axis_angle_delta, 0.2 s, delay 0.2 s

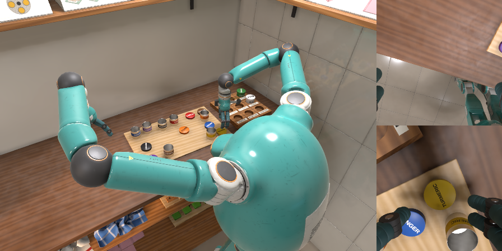R 364 -269 84, 0 0 -100, -77 64 0, 67, tips 0 -43 145, 12 41 146, -12 41 146. L 459 368 312, 0 0 -100, 0 -100 0, 126, tips 0 75 145, 12 -74 147, -12 -74 147. Base. Camera -243 616 938, 53 -55 -64, -73 -69 -1

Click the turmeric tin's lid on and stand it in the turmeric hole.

right position: 0.0 -0.2 -2.9; gripper: 5.4; thumb: 0.0 1.0 0.0; index: 0.0 -0.7 0.0; middle: 0.0 -0.7 0.0
left position: 0.0 0.0 0.0
base: 0.0 0.0 0.0
